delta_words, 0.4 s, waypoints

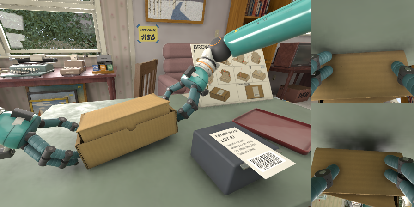R 48 174 374, -64 71 -28, 47 8 -88, 66, tips 0 -43 146, 12 40 147, -12 41 147. L -202 222 276, 75 57 33, -34 -9 94, 86, tips 0 52 146, 12 -52 147, -12 -52 146. Base. Camera 250, 0 39 92, 100 0 0

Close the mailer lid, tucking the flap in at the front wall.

R left 2 down 31 near 3 tipaway 0 close 2t500501500i500500500m500497501 L right 6 cw 1 close 16t500496501i500501500m500502501
